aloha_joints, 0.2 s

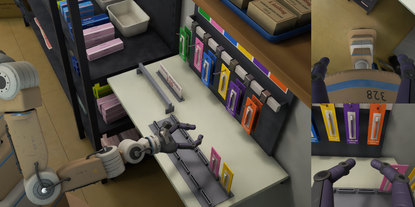R joints -33 22 44 105 -4 -11 128, 302 -700 167, 80 -58 -18, -59 -81 0, 28, tips 0 -23 146, 0 22 147. L joints 161 -15 -120 82 -35 73 -63, 283 -26 437, 0 0 -100, 0 -100 0, 126, tips 0 75 146, 0 -74 147. Torso joints 607. Base. Camera -442 -917 1124, 61 30 -73, 45 -89 1
[2.802, -0.256, -2.091, 1.429, -0.617, 1.269, -1.106, 1.00, 0.000, 0.075, 0.146, 0.000, -0.074, 0.147, -0.576, 0.378, 0.777, 1.827, -0.075, -0.200, 2.228, 0.22, 0.000, -0.023, 0.146, 0.000, 0.022, 0.147, 0.607, 0.000, 0.000, 0.000]

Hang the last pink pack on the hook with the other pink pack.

[2.803, -0.257, -2.093, 1.427, -0.617, 1.271, -1.107, 1.00, 0.000, 0.075, 0.146, 0.000, -0.074, 0.147, -0.663, 0.390, 0.863, 1.716, -0.122, -0.037, 2.290, 0.22, 0.000, -0.023, 0.146, 0.000, 0.022, 0.147, 0.606, 0.000, 0.000, 0.000]
